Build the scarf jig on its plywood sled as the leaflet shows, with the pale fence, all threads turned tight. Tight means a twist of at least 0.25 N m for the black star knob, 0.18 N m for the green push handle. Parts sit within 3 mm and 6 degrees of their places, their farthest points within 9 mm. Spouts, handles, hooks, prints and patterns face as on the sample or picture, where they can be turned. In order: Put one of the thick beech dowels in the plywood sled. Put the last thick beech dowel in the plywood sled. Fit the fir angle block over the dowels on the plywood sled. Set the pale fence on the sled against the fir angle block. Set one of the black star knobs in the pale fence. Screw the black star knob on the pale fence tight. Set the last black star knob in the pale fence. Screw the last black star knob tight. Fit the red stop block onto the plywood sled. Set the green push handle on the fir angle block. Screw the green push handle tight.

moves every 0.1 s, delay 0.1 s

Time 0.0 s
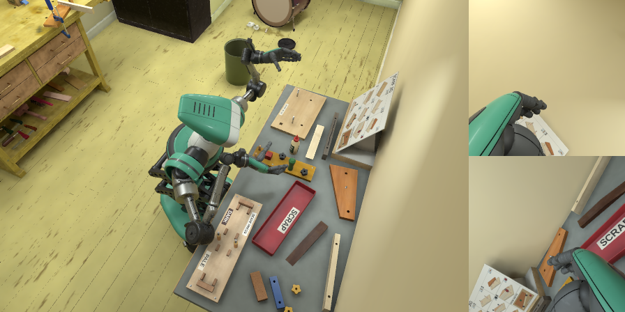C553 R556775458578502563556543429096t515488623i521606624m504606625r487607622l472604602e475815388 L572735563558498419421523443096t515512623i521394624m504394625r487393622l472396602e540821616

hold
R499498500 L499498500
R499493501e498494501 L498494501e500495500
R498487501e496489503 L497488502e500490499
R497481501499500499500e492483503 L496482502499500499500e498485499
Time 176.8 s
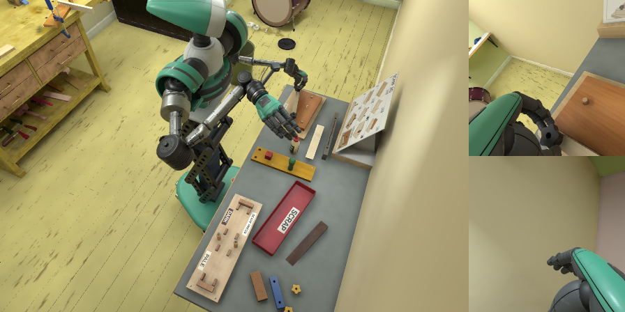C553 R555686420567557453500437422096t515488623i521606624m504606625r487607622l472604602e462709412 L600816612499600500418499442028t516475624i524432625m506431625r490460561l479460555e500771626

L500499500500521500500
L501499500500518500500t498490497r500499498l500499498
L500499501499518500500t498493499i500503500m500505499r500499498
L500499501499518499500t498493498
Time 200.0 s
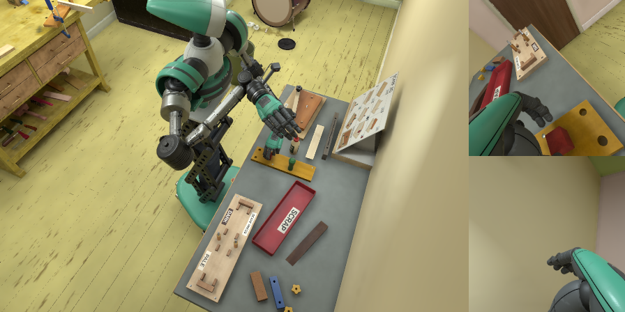C553 R555686419567557453500437422096t515488623i521606624m504606625r487607622l472604602e462709412 L552824499499600501542500591046t515484624i523423626m506423625r490460566l479461559e533775596

L500509501
L500503500
hold
hold
L501499500499500500500t500494500i500506500m500506500
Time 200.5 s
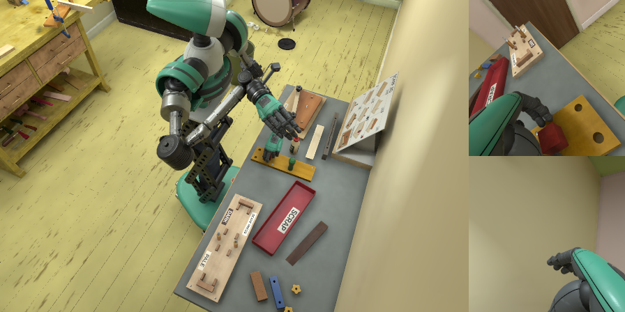C553 R555686420567557453500437422096t515488623i521606624m504606625r487607622l472604602e462709412 L552828499499600501542500591046t515484624i523423626m506423625r490460566l479461559e532775595

Lt500489500i500512500m500511500
L500500501t500488500i500513500m500512500
Lt500490500i500507500m500505500
Lt500499499i500502499m500501499
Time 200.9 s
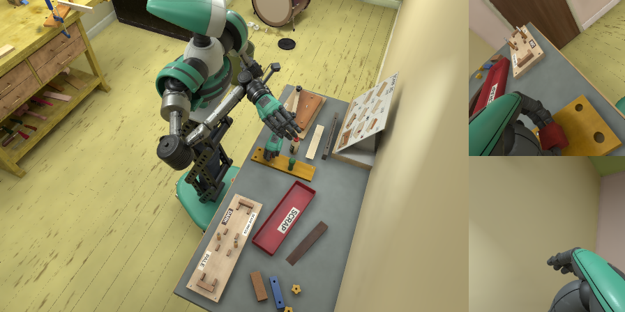C553 R555686419567557453500437422096t515488623i521606624m504606625r487607622l472604602e462709412 L552828499499600500542501591029t515476625i524432626m506432626r490460566l479461559e532775596

Lt501494498i500504498m500503498r500499499l500499499
Lt501489497i499507498m500506498r500500497l501500498
Lt501486497m500506498l501500497
Li499507498r500500497l501500497
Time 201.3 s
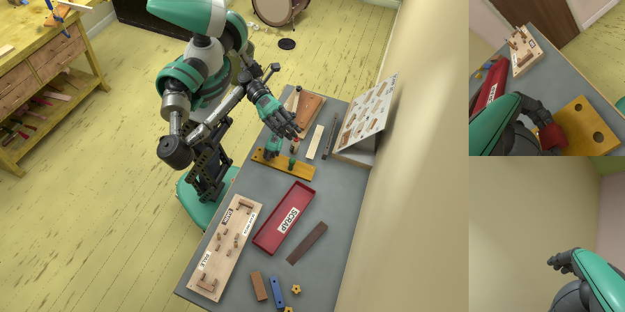C553 R555686419567557453500437422096t515488623i521606624m504606625r487607622l472604602e462709412 L552828499499600500542500591028t515476624i524433625m506433625r490460564l479461558e532775596

Lm500506498r500500497
L500498500r500500497l500500498
L500490500r500500497l500500498
L500481501498501499500
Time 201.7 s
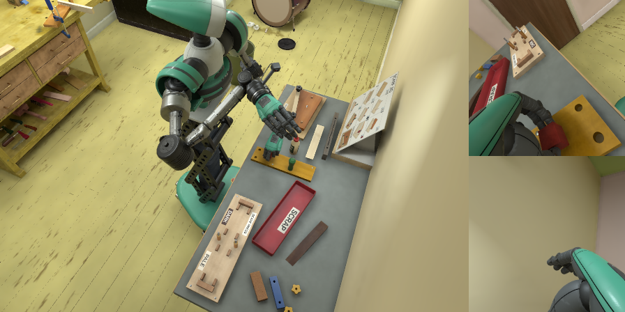C553 R555686419567557453500437422096t515488623i521606624m504606625r487607622l472604602e462709412 L552828499499600500542500591028t515476624i524434625m506433625r490460561l479461555e532775596

L503476510495502495500t502486497r500499497l500499498
L506476522493502492500
L510484537492501490500
L514492547491501489500r499499499l500499499
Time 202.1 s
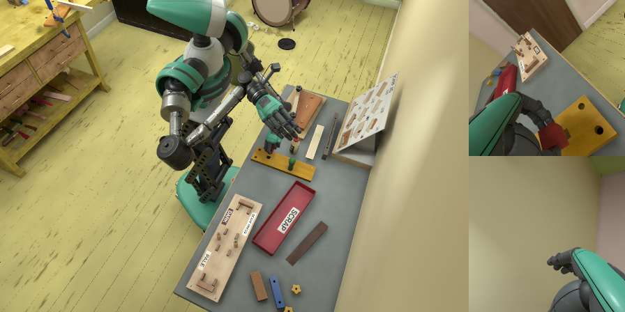C553 R555686419567557453500437422096t515488623i521606624m504606625r487607622l472604602e462709412 L554818505507599492544504590028t515476624i524434625m506433625r491460558l479460552e532774603

L516497552490501489500e484480557
L516498552491501490500e484475553
L517500551497502496500r500499499l500499499e493473542
L519500550503502503500e504475529
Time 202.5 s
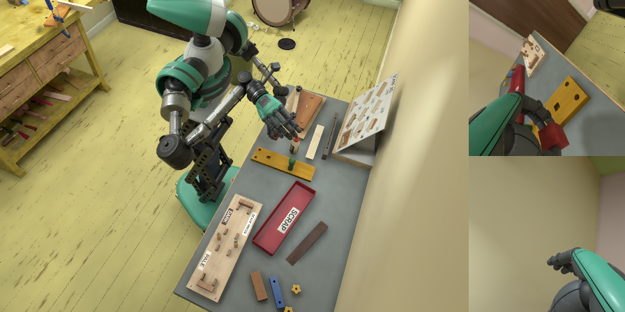C553 R555686420568557453500437422096t515488623i521606624m504606625r487607622l472604602e462709412 L561816526521596480546509589028t515476624i524433625m506433625r490459557l478459551e526765626

L520501549508501509500
L520502548511501511500
L520502547511502512500
L517505543511502512500
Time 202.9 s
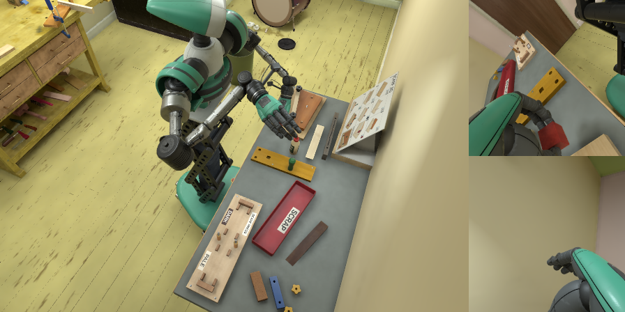C553 R555686419567557453500437422096t515488623i521606624m504606625r487607622l472604602e462709412 L567817544512599488547505588028t515476624i524433625m506433625r490458556l478458551e528756636

L511512528508501509500
L505518511506501506500
L501514502
hold
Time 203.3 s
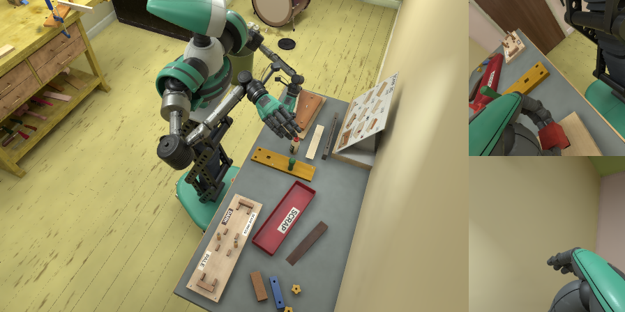C553 R555686420567557453500437422096t515488623i521606624m504606625r487607622l472604602e462709412 L572823557497600500549501587028t515476624i524433625m506433625r490458556l478458551e532754635

hold
L499500500
hold
L500500500
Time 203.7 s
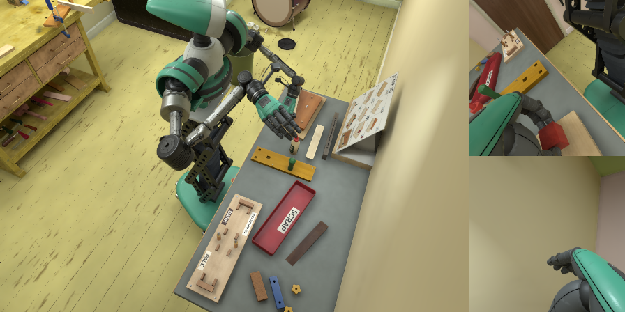C553 R555686420567557453500437422096t515488623i521606624m504606625r487607622l472604602e462709412 L572823557497600500549501587028t515476624i524433625m506433625r490458556l478458551e532755634

L500501500500500499500
L499502500
L499503501501501499500
hold
L500502500500500499500
